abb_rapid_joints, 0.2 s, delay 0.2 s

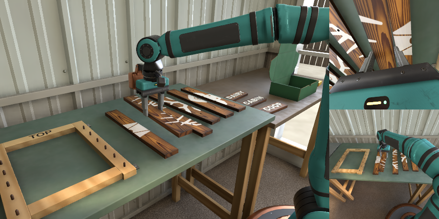R joints -30 1 102 0 76 35, 584 301 923, 0 0 -100, 8 100 0, 54. Camera -56 783 1277, 70 -59 -40, -64 -77 1
MoveAbsJ [-30.0,1.3,102.3,-0.1,76.4,34.6], vmax, fine, tool0;
g_MoveTo 53.5;

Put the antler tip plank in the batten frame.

MoveAbsJ [-36.1,9.4,91.7,0.1,78.7,64.2], vmax, fine, tool0;
g_MoveTo 41.8;
